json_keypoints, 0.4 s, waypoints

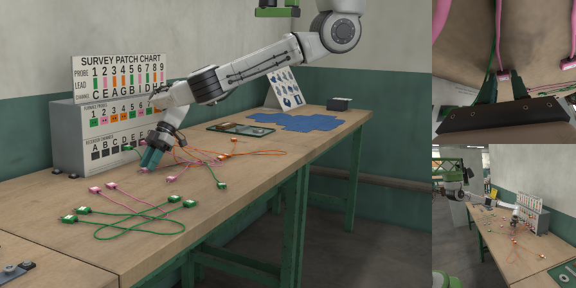R 898 112 21, 13 56 -82, -97 23 0, 32. Base. Camera -16 1195 449, 50 -83 -24, -86 -52 2
{"arm": {"points": [882.1, 44.3, 118.9, 923.1, 105.9, 21.0, 872.8, 118.0, 21.2]}, "base": [0.0, 0.0, 0.000]}

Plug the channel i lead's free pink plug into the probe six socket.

{"arm": {"points": [881.2, 44.2, 119.1, 908.1, 109.1, 21.3, 887.8, 114.2, 21.3]}}
